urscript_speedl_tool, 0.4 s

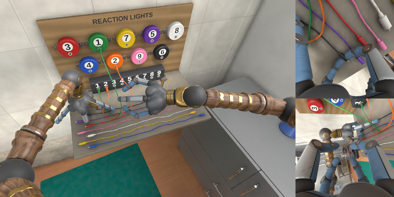R -67 583 486, -91 34 22, 6 66 -75, 55, tips 0 -37 179, 37 0 179, 0 37 179, -37 0 179. L -297 821 552, 0 100 0, 33 0 -95, 9, tips 0 14 163, 143 0 160, 0 -15 163, -145 0 158. Base. Camera 821, 3 77 64, 100 -4 0

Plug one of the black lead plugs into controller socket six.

speedl(in_tool([0.000, 0.000, 0.000, 0.00, 0.00, 0.00]), a=5) # right
rq_move(184) # right
set_thumb([0.000, 0.000, 0.000]) # right
set_index([0.000, 0.000, 0.000]) # right
set_middle([0.000, 0.000, 0.000]) # right
set_ring([0.000, 0.000, 0.000]) # right
speedl(in_tool([0.000, 0.000, -0.016, 0.00, 0.00, 0.00]), a=5) # left
rq_move(255) # left
set_thumb([0.000, -0.009, -0.007]) # left
set_index([-0.024, 0.000, 0.019]) # left
set_middle([0.000, 0.014, -0.011]) # left
set_ring([0.024, 0.000, 0.018]) # left
set_base([0.000, 0.000, 0.000])
